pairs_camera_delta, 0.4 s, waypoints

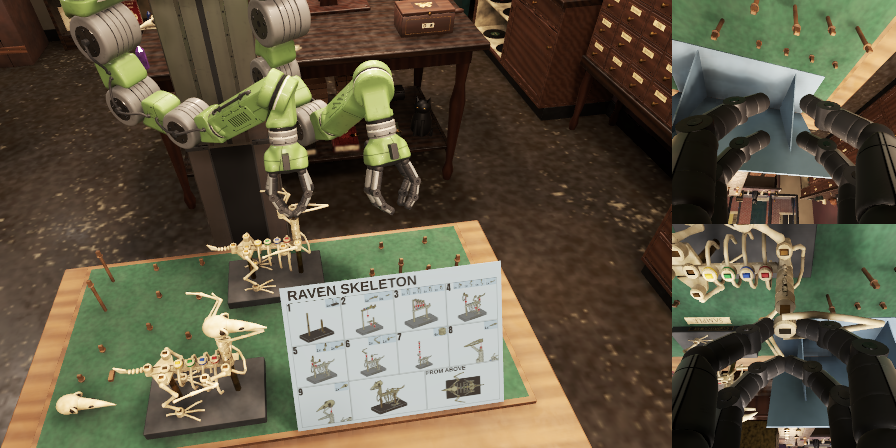R -97 -32 1084, 8 93 37, 99 -12 8, 13, tips 19 -13 146, 18 16 146, -18 5 145, -18 -5 145. L 128 -43 1054, 21 94 28, 93 -29 25, 24, tips 18 20 146, 18 -20 147, -18 -20 146, -18 20 147. Base. Camera 979, -4 -73 -69

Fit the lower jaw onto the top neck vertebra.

R: position x=+0 y=+9 z=+8 grip=-13 thumb thumb_x=+0 thumb_y=+20 thumb_z=-10 index index_x=+0 index_y=-27 index_z=-13 middle middle_x=+0 middle_y=-25 middle_z=-15 ring ring_x=+0 ring_y=+25 ring_z=-15 | L: position x=+0 y=+0 z=+0 grip=+1 index index_x=+0 index_y=+0 index_z=+0 middle middle_x=+0 middle_y=+0 middle_z=+0 ring ring_x=+0 ring_y=+1 ring_z=+0 | base forward=+0 left=+0 turn_left=+0.0
